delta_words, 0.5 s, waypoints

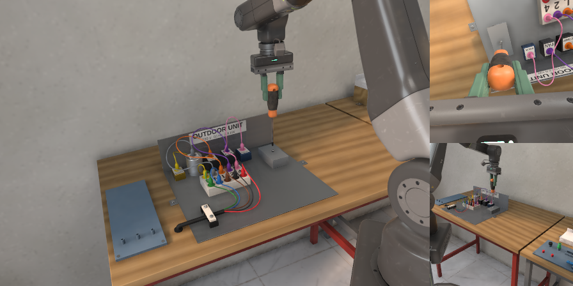R 137 330 914, 0 100 -5, -98 -1 -18, 31. Base. Camera 1333, -4 46 89, 100 10 0

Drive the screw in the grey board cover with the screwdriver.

R down 18 tipaway 0 close 9 B500500500
